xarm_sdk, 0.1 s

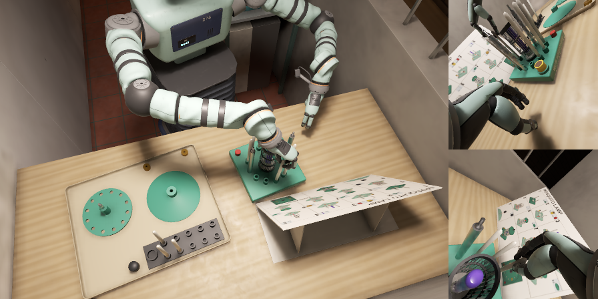R 647 10 179, 0 0 -100, 86 51 0, 4, tips 13 30 104, 20 45 105, 5 47 106. L 509 223 63, 0 0 -100, -77 64 0, 30, tips 12 -18 105, 20 -61 106, 5 -61 105. Base. Camera 905 -325 1000, -41 22 -89, 49 87 -1
right.set_servo_cartesian([647.0, 10.1, 178.7, 180.0, 0.1, 120.9])
right.set_gripper_position(42)
right.move_thumb(12.7, 29.6, 104.2)
right.move_index(20.1, 45.3, 105.3)
right.move_middle(5.2, 47.2, 105.5)
left.set_servo_cartesian([509.3, 222.8, 63.3, -179.7, 0.0, -130.0])
left.set_gripper_position(316)
left.move_thumb(12.3, -18.1, 105.0)
left.move_index(20.4, -60.8, 105.6)
left.move_middle(5.2, -60.6, 104.9)
base.move(0.0, 0.0, 0.0)

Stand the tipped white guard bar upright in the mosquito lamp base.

right.set_servo_cartesian([646.4, 9.4, 178.2, 180.0, 0.1, 120.6])
right.set_gripper_position(71)
right.move_thumb(12.8, 28.2, 104.2)
right.move_index(20.1, 47.7, 105.4)
right.move_middle(5.2, 49.1, 105.5)
left.set_servo_cartesian([509.2, 222.6, 63.3, -179.7, 0.0, -130.0])
left.set_gripper_position(319)
left.move_thumb(12.3, -18.2, 105.0)
left.move_index(20.4, -60.8, 105.5)
base.move(-0.1, -0.1, 0.0)
